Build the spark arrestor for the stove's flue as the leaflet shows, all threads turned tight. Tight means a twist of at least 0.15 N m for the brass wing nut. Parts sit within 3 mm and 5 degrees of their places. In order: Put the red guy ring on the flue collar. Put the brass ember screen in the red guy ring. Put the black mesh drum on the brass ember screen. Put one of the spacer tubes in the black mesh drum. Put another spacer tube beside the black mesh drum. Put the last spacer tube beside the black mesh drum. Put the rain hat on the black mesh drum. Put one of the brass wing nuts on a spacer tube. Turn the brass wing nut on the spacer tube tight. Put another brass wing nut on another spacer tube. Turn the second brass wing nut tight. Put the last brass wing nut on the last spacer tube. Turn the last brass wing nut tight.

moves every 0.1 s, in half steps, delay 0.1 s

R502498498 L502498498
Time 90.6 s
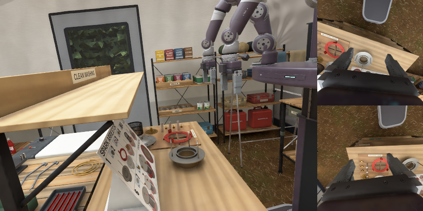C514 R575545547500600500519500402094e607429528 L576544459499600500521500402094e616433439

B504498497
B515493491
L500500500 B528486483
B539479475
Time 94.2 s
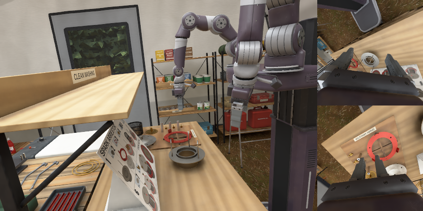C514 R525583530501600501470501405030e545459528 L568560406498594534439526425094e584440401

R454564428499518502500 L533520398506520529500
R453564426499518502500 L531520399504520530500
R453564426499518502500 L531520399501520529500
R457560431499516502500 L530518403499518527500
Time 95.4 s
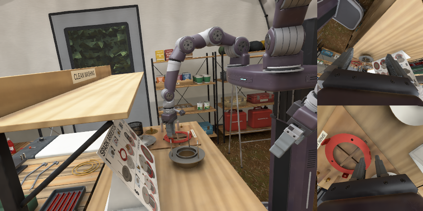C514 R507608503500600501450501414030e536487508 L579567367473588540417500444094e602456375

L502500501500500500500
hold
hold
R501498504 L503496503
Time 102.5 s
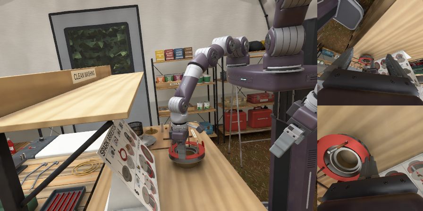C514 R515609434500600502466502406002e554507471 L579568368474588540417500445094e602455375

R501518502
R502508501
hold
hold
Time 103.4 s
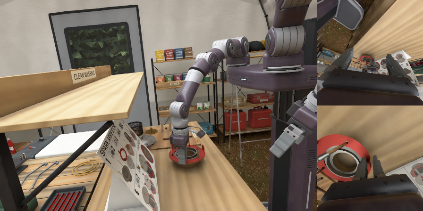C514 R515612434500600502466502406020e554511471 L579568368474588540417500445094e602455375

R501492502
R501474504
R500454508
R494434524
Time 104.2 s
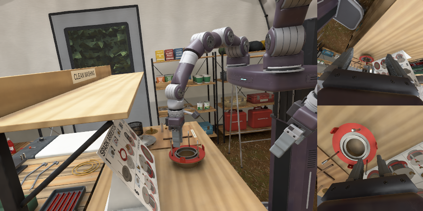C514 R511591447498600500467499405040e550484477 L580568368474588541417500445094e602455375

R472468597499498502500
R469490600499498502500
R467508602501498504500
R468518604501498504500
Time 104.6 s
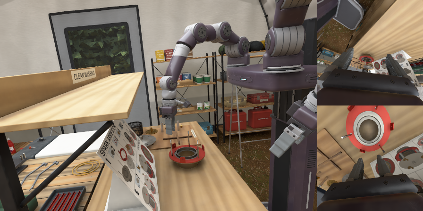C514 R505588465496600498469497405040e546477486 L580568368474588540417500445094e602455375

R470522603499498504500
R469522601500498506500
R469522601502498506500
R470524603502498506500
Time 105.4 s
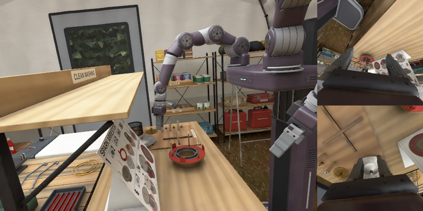C514 R491598508489599499472495404040e536482513 L579568368474588540417500445094e602456375

R470524603504498507500
R467522602504498507500
R467522602505498505500
R470524603505498505500
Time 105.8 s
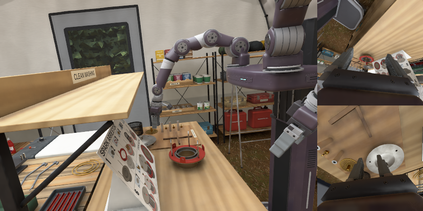C514 R483604532485599501475497403040e533491529 L580567368474588540417500445094e602456375

R470524603506498507500
R470522597
R474522588505500505500
R481516567505498505500
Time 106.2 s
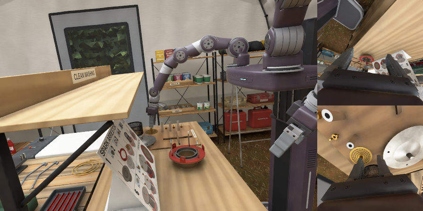C514 R477609552482598503476499403040e534501541 L579567368474588540417500445094e602456375

R487510545
R494504522 L502498499
hold
hold
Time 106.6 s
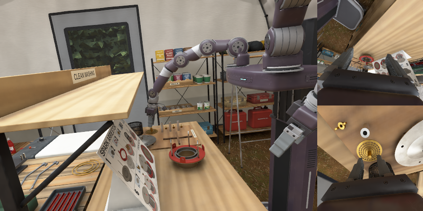C514 R475611558481598505477500403040e534506544 L579567368474588540417500445094e602456375

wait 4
R502498499
hold
hold
hold
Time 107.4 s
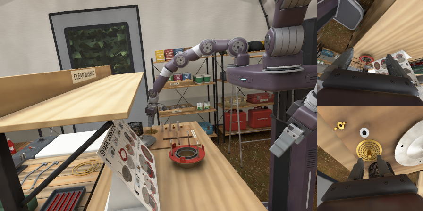C514 R475610558480598505477500403040e534505543 L579567368474588540417500445094e602456375

R501518502
R501536504
R501542504
R501534502
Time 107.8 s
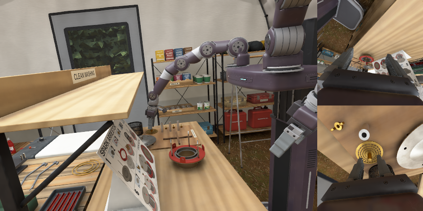C514 R474617558481598505477500403040e535513543 L579567368474588540417500445094e602456375

R502520501
hold
hold
R502498499500502500460
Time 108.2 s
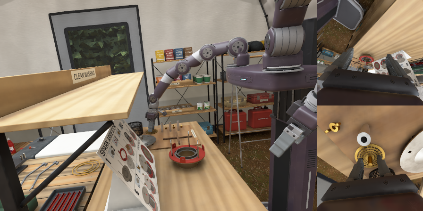C514 R475619559481598505477500403040e536516543 L579567368474588540417500445094e602456375

hold
hold
hold
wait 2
R502476501
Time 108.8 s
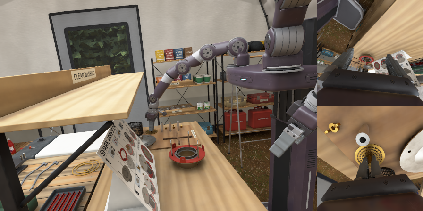C514 R474619558481598505476500403012e536516543 L579567368474588540417500445094e602456375

R502450501
R502424499500498500500
R506416492
R515426471500492500500
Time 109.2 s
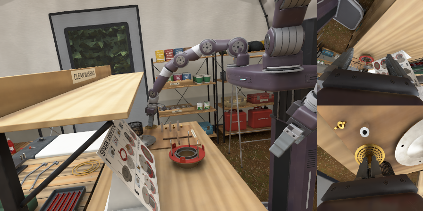C514 R475606558480598505477500403012e534500543 L579567368474588540417500445094e602456375

R525446448500486500500
R534462427499482498500
R540470411499478498500
R544474403499476498500
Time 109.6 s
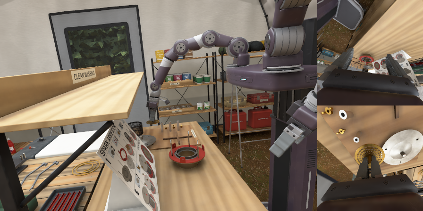C514 R481597543480598503489501401012e535485535 L579567368474588540417500445094e602456375

R546474403500474500500
R546474403500474500500
R546474403499476498500
R544474403499476498500
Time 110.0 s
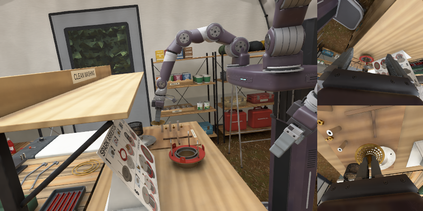C514 R491592522480598500508502400012e538475523 L579567368474588540417500445094e602456375

R544474403499474498500
R546476403498474499500
R544476403498476501500
R546476403498476501500
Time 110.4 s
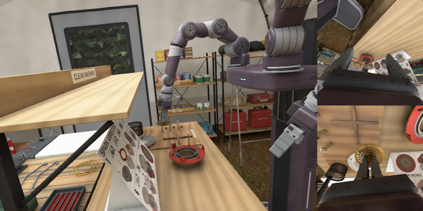C514 R500587501480598496526502403012e543468510 L579567368474588540417500445094e602456375

R546476403498474499500
R546480401499474498500
R546486401499474498500
R548490400498474499500
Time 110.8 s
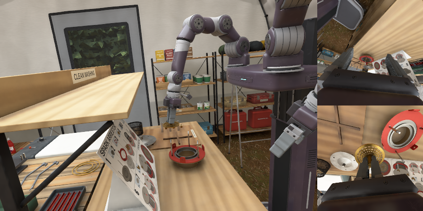C514 R509583480482598493544501410012e549464497 L579567368474588540417500445094e602455375

R548494400498474499500
R547498405498476501500
R543504412498478501500e520508443 Le501500502
R532522433498482501500
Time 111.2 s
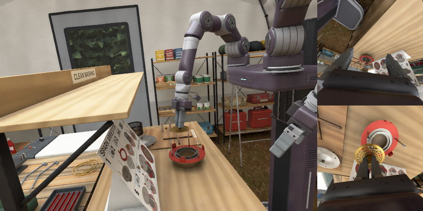C514 R519583459483598489559501419012e555465485 L580567368474588540417500445094e602456375

R520544459498490499500
R511566480498496501500
R505578495498498501500
R502566501
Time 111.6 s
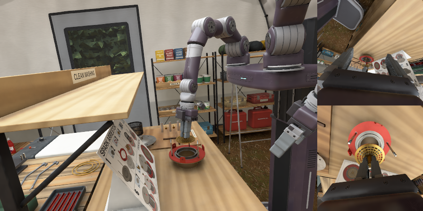C514 R521596453485598488563500422012e553477479 L579567368474588540417500445094e602456376

R501544502
R502520501
hold
hold
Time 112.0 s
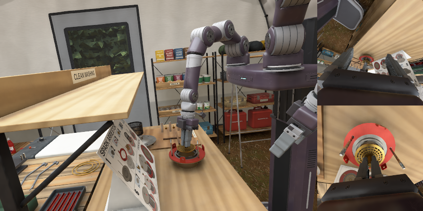C514 R521602453484598487563500422012e552482479 L579567368474588540417500445094e602456376

R501498502
R501500502
R501508502
R501516502
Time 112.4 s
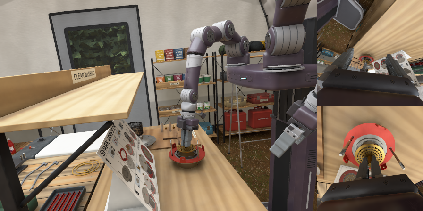C514 R521603453484598487563500422012e552483478 L579567368474588540417500445094e602456375

R501516502
R501512502500500500500
R502512501
R503512503
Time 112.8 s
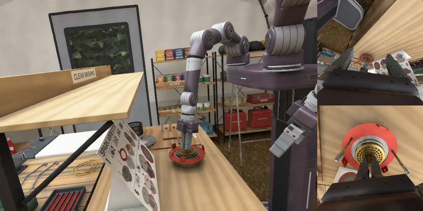C514 R521607453485598488563500422012e552487478 L579567368474588540417500445094e602456375

R503510503
R503510503
R501510502
R501510502
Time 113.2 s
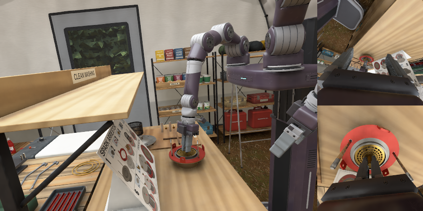C514 R521610453485598488563500422012e552489478 L579567368474588540417500445094e602456375

hold
hold
hold
R501500502500500500517
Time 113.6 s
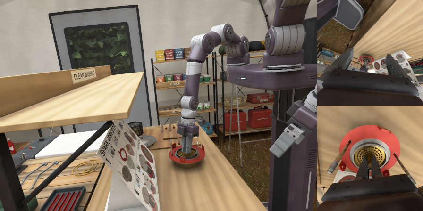C514 R521610453485598488563500422012e552490478 L579567368474588540417500445094e602456375

hold
hold
hold
R501484502
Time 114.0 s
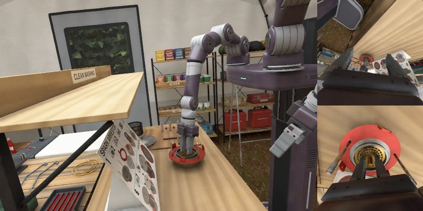C514 R521611453485598488563500422029e552490478 L579567368474588540417500445094e602456375

R501460504
R490448523499504502500
R469452554497512505500
R452464577497518505500
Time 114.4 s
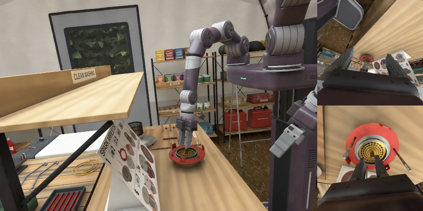C514 R519603457483598487561500421029e551484480 L580567367474588541417500445094e602456375

R444478592498522507500
R438486600496524509500
R436488602496524509500
R439488603498522509500
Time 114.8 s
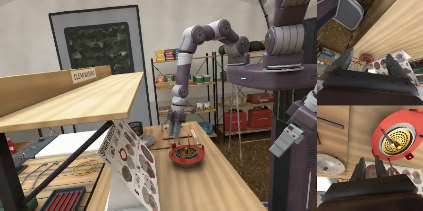C514 R505598478475596488545501411029e544478495 L579567368474588540417500445094e602456375

R437488606499522511500
R437488606499524511500
R437488606499524511500
R437488606501524510500
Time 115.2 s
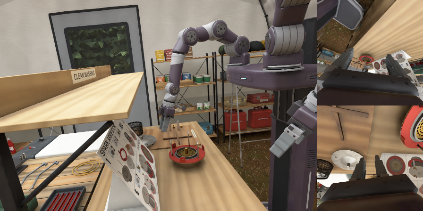C514 R492596499466594492529503404029e539478510 L579567368474588540417500445094e602456375

R439488605501524510500
R441488605501524510500
R441488605499522511500
R439486605499522513500
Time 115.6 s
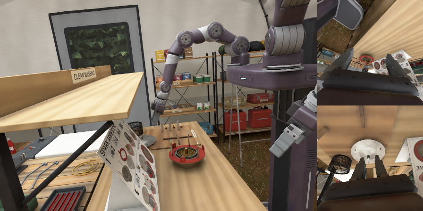C514 R479593521459591499512504401029e536480523 L579567368474588540417500445094e602456375

R441488605499522511500
R441488605499524511500
R441486605499524511500
R442486607499522511500
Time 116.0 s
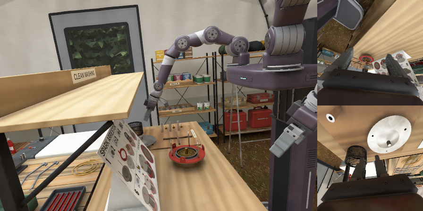C514 R466591542453588505494503400029e535485534 L579567368474588540417500445094e602456375

R442486607499522513500
R443488604499522513500
R445488597499520511500
R457488580500518508500
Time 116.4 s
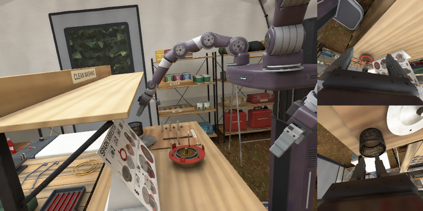C514 R455589561448585512480501402029e534491541 L579567368474588540417500445094e602456375

R470492558500514506500
R483494536
R493496514501502504500
hold
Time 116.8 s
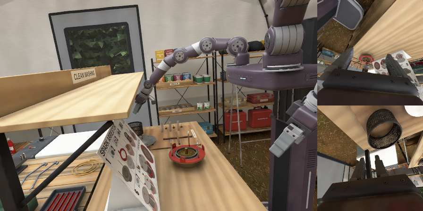C514 R449588572446583515473500404029e534499547 L579567368474588540417500445094e602456375

hold
hold
R501502502 L502502501
R502516501e498516501 L502516501e496514493
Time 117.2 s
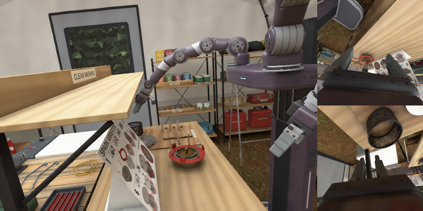C514 R449588571446583516472500404029e534499547 L579567368474588540417500445094e602456375

R502526501e498524501 L501524502e495522491
R502522499e498524501 L501522502e497522497
R502516499e500520500 L502518501e498520501
R502514501e500518500 L502514501e500516500
